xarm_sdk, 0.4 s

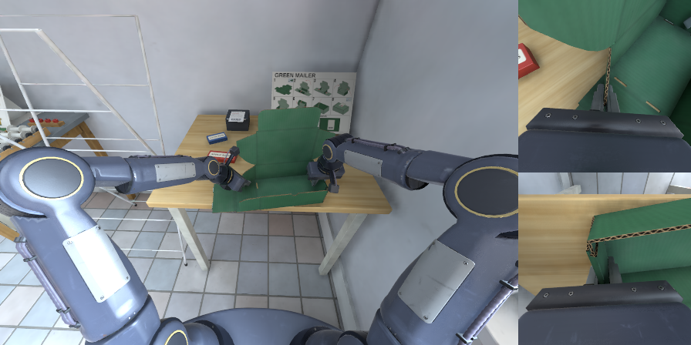R 553 -196 831, 32 2 -95, -9 100 -1, 12. L 559 72 818, 49 -47 -74, -71 -71 -1, 4. Base. Camera 52 2 1347, 73 3 -69, 4 -100 0
right.set_servo_cartesian([553.0, -195.6, 830.5, -179.4, 18.6, -174.8])
right.set_gripper_position(93)
left.set_servo_cartesian([558.6, 71.9, 818.1, -178.9, -42.6, -45.7])
left.set_gripper_position(28)
base.move(0.0, 0.0, 0.0)

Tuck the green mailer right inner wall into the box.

right.set_servo_cartesian([555.7, -195.7, 818.7, -179.5, 21.0, -175.1])
right.set_gripper_position(77)
left.set_servo_cartesian([557.8, 76.5, 802.9, -179.1, -40.7, -45.2])
left.set_gripper_position(35)
base.move(-0.1, 0.0, 0.0)
